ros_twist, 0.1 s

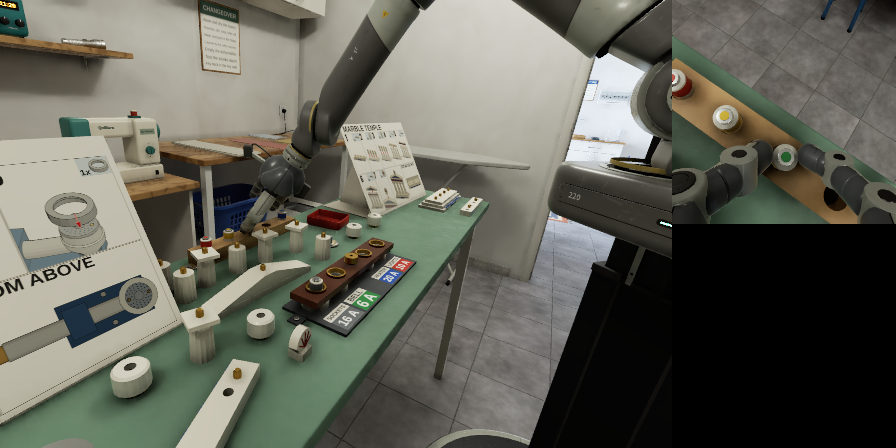R 596 -452 58, 52 -19 -83, -28 -96 4, 19, tips 0 -21 176, 30 124 157, 0 22 179, -30 125 157. Base. Camera 637 325 340, -29 -89 -34, -96 28 7

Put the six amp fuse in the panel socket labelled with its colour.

twist: {linear: {x: 0.000, y: 0.000, z: 0.000}, angular: {x: 0.00, y: 0.00, z: 0.00}}
gripper: {position: 0.002}
thumb: {thumb_x: 0.000, thumb_y: 0.042, thumb_z: -0.020}
index: {index_x: 0.000, index_y: -0.025, index_z: 0.020}
middle: {middle_x: 0.000, middle_y: -0.069, middle_z: -0.028}
ring: {ring_x: 0.000, ring_y: -0.026, ring_z: 0.021}
cmd_vel: {linear: {x: 0.000, y: 0.000}, angular: {z: 0.00}}
